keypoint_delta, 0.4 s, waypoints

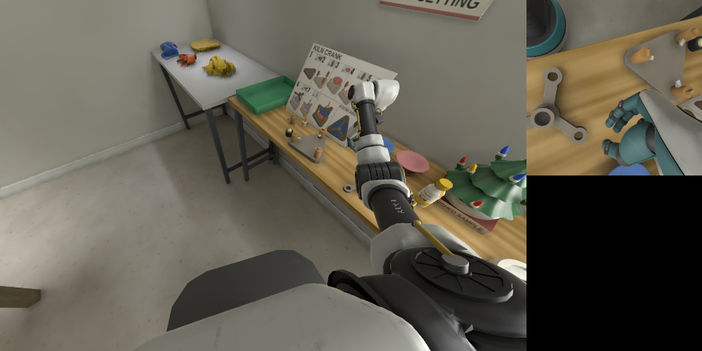R 408 503 525, 58 79 -20, -74 61 28, 17, tips 15 31 124, 24 63 125, 6 63 126, -10 40 66, -21 39 60. Base. Camera 615, 0 79 61, 100 0 0

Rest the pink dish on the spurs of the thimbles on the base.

R551539451553436564567452547t500500500i500500500m500500500r500500500l500500500
